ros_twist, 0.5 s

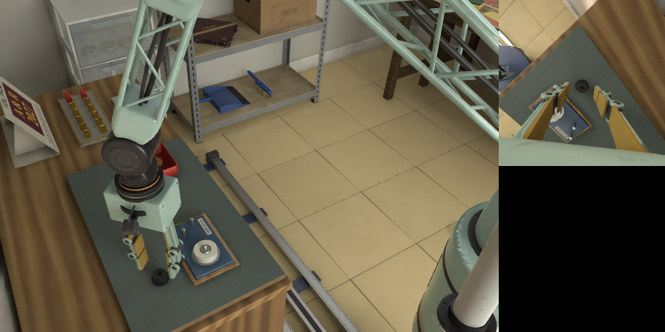R 456 575 78, 0 0 -100, 73 68 0, 66. Camera -187 709 921, 65 -37 -67, -50 -87 0

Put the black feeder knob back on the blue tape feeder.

twist: {linear: {x: 0.000, y: -0.001, z: -0.053}, angular: {x: 0.00, y: 0.00, z: 0.00}}
gripper: {position: 0.048}
